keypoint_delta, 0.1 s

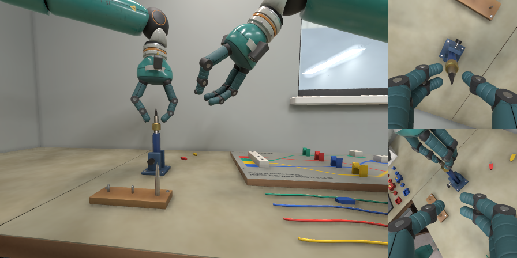R 29 -61 329, -64 73 23, 65 36 67, 22, tips 0 -20 146, 12 19 146, -12 19 146. L -102 -10 389, -1 100 0, -96 -1 -28, 28, tips 0 23 145, 12 -22 146, -12 -22 146. Base. Camera 122, 0 6 100, 100 0 0

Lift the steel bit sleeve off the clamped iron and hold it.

R500500500497498497503502503t500500500i500501501m500501501 L501500500507500502493500498t500497500i500504500m500504500 B500500500
